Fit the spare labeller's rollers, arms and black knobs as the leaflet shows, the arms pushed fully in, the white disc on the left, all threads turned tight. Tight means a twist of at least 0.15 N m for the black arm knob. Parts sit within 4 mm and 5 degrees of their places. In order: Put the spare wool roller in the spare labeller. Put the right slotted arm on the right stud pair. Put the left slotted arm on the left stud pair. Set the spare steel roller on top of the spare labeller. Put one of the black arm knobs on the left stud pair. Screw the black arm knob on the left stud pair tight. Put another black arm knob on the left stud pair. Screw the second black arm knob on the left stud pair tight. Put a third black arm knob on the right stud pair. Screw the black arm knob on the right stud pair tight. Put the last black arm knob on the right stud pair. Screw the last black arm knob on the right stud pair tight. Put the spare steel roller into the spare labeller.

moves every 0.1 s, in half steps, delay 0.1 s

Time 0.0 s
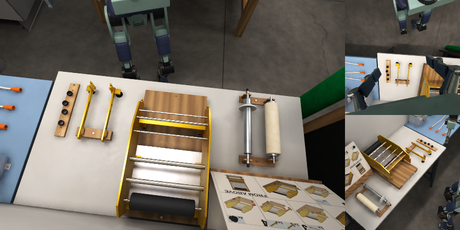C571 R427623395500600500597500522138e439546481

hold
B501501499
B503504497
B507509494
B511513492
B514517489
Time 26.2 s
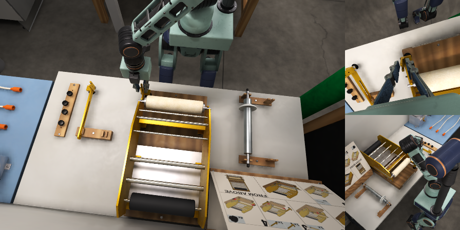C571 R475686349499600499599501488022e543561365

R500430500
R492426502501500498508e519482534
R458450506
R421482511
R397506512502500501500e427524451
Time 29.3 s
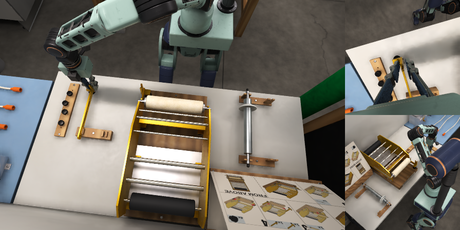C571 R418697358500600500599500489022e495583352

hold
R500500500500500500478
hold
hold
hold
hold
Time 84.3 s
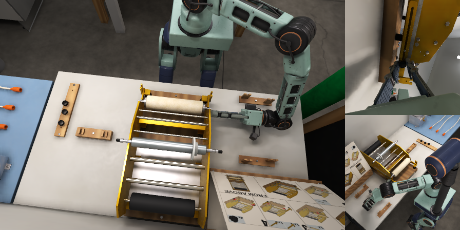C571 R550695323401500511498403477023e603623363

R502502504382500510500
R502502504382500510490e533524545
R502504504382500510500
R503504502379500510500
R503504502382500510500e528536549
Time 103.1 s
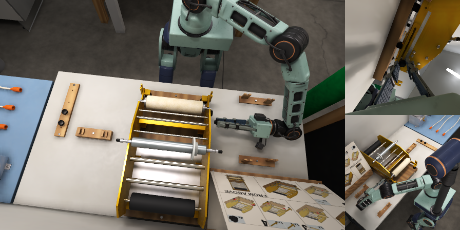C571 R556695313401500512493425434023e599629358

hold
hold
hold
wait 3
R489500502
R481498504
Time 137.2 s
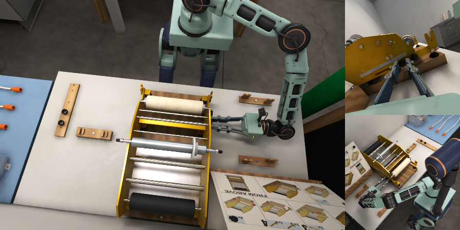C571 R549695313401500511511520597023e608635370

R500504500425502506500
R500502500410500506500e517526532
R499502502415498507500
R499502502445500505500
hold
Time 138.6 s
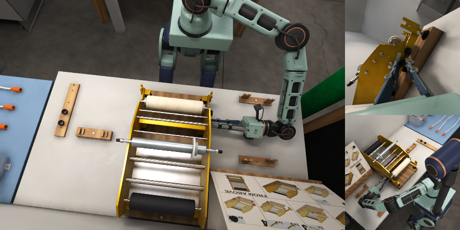C571 R550696313401501511508577563026e611641375

hold
R507498500
R529496500498500499500
R541486507495500497516
R533460523493500493500
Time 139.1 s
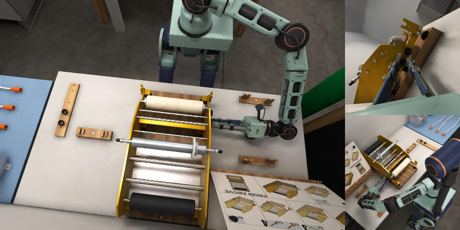C571 R554695313401502511509577563030e612640376

R519434541491502487500
R506418554488502482500
R495414559487502480500e513380575
R480416564485504476500
R461426560484506473500
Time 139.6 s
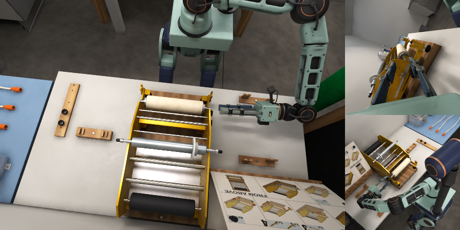C571 R556675326402518511521582554046e616610394

R433444552483508470500
R412462543485508469500
R401480536486508467500e448400526
R396492528485508469500
R394494527486508470500
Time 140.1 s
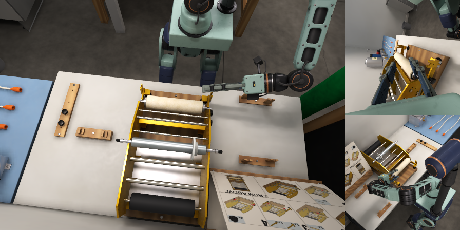C571 R535664339413548512548578539046e602579404

R394496524486508470500
R392496520486508470500
R394498517488508471500
R392500516490508472500e408440488
R389502514490508472500e403446485
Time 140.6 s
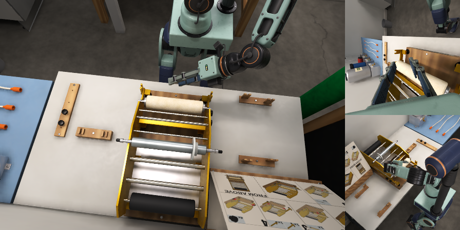C571 R509663344429570510570567526046e583561404

R390504508490508472500
R392504504490508475500
R396504502492508478500e402474475
R399504502492508478500e420488465
R410508496492508478500e444500454
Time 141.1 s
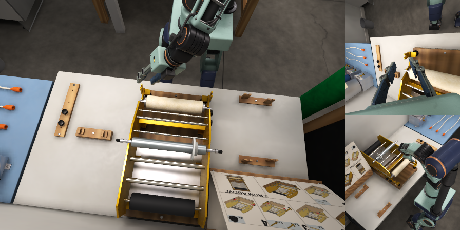C571 R478665347453588508588545514046e550548396

R416510493493508481500e452508445
R423514491494508484500e455514437
R427520484495508482500e453522425
R429524481495508482500e449532420
R427532472495508482500e438540419
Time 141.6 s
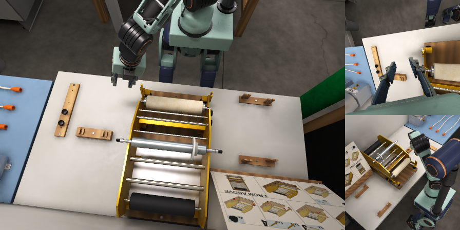C571 R456669345472596506596528504046e537554377

R422542462494510480500e416552417
R421552453494512480500e399558428
R421558449494512480500e391566437
R431554453494510480500
R442544458495510482500
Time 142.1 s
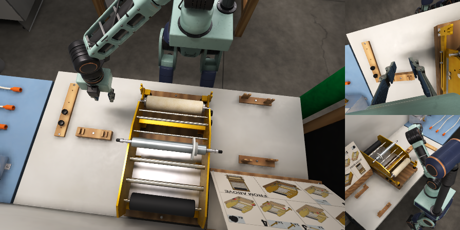C571 R435683333492600504599508493046e510571357

R456532469496508488500
R474520481497504493500
R488510490
R495504497497502501500
hold
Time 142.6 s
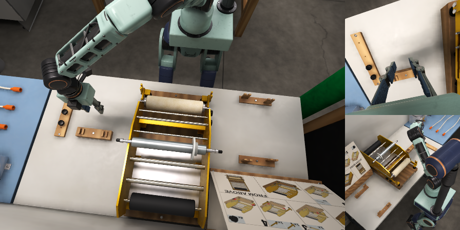C571 R427689327501600502599499489046e500579354

hold
hold
B500499500
B500494500
B500488500
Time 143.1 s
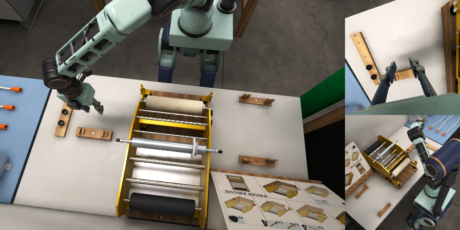C571 R426689327501600501599499488046e499579354

B500481500
B499476500
B499472500
B499469500
B499466500
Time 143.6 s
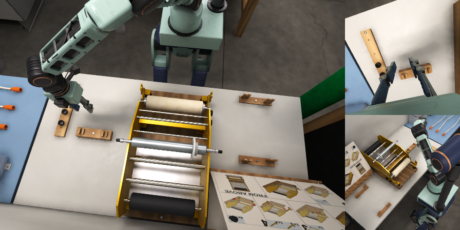C571 R412689329501600501599499488046e486579356

B499466500
B499467500
B499469500
B500472500
B500476499
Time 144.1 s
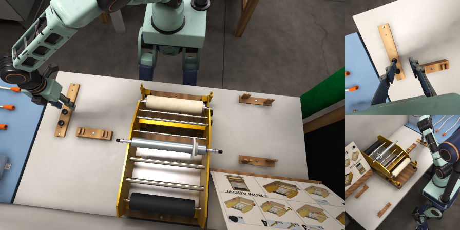C571 R395689331501600501599499488046e468579358

B500481499
B499487500
B499493500
hold
hold
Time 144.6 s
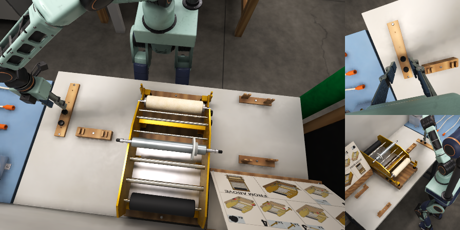C571 R388689332501600501599499488046e461579359

hold
hold
hold
R501522498500500500491
R500546496
R502558494
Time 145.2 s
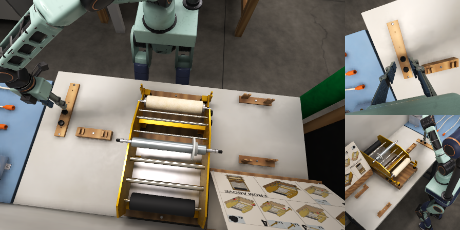C571 R389693332501600501599499488044e460581358

R500556496502498501500
R502542497
R499526497
R500512500
R500504500
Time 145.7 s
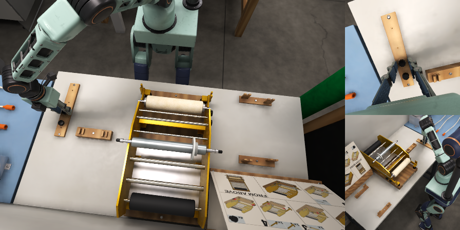C571 R389704331501600502599500488037e458586355

hold
R500500500500500500481
hold
hold
hold
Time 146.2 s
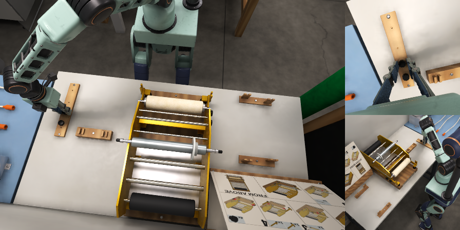C571 R389704331501600502599500488024e458586355

hold
hold
hold
R500500500500500500490
hold
hold
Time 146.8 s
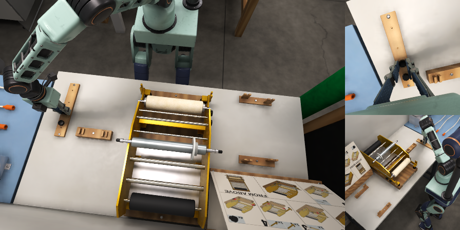C571 R389704331501600502599500488023e458586355

hold
hold
R500476500
R503448499
R521428501499496494500e520464517
R539422506499492487500e523456524
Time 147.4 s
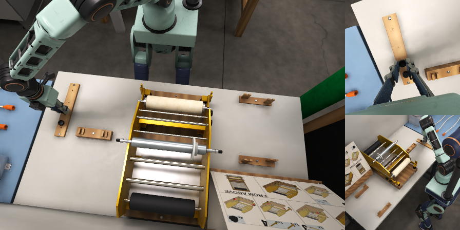C571 R389697331501600501599499489023e461581358

R564434508498486482500
R584452509495482475500
R597464508493480467500
R598468506492480461500
R600474500490478453500
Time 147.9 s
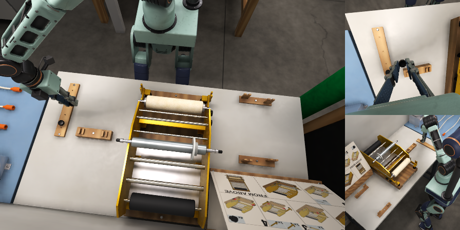C571 R410682333522597498597478505023e464569367

R604480493485476445500e467510507
R601490491480478442500e454528497
R596500491478478438500
R586510491477480435500
R576518492475484436500
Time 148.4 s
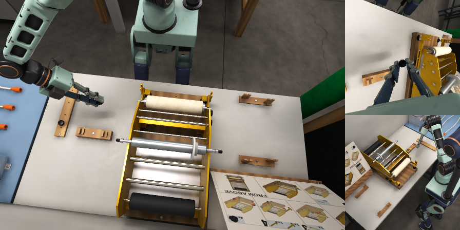C571 R437678331568573493571437531023e452577367

R566528497472488437500
R559536505470492436500
R547542516472494439500
R539548525475496443500e411620524
R534546522479498455500e421606537
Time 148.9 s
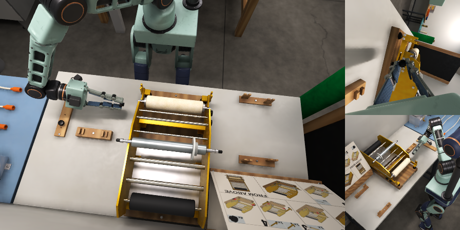C571 R453687332597520489523420556023e429606366

R527540517483500470500e446584532
R523532508493500486500e472552518
R516520501e486522510
R507510500
hold
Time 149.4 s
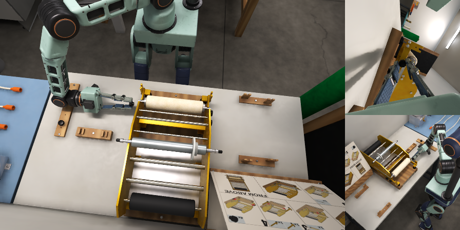C571 R459695335599499488507423564023e421619371

hold
R500500500
hold
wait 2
R509498497
R519494493
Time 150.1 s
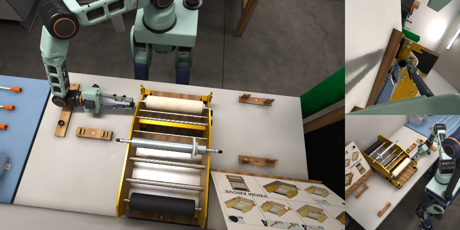C571 R460696335599500488507423564023e421618371

R522494492
R515496495
hold
hold
R500500500
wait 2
R503500499
